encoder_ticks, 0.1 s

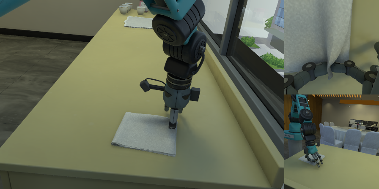R joints 39 58 84 -5 32 -30, 491 -356 12, 13 -2 -99, 99 -10 13, 0, tips 0 -10 106, 19 65 122, 0 4 108, -19 65 122. Camera -99 -272 385, 89 0 -45, 4 -100 8
2494,2706,3003,1995,2407,1701,0,0,-10,106,19,65,122,0,4,108,-19,65,122

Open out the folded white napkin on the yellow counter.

2491,2688,3011,1994,2417,1705,0,0,-7,105,19,66,122,0,-1,105,-19,66,122
